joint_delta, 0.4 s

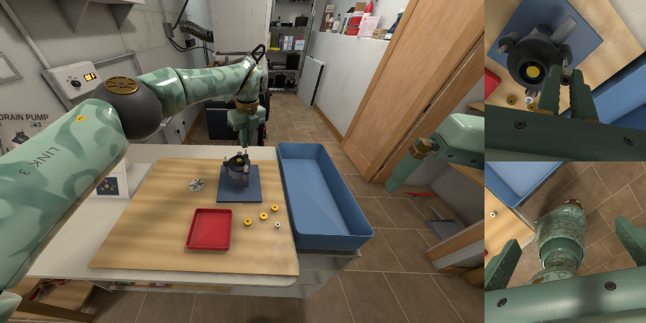R joints 138 62 -100 122 -106 124 -143, 382 -267 285, 0 0 -100, -32 -95 0, 110. L joints 113 3 -109 43 -102 105 44, 640 77 176, 1 1 -100, 64 -77 0, 12. Torso joints 270. Camera 178 14 493, 75 12 -65, 16 -99 0

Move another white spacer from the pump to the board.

L504507502519499498513497
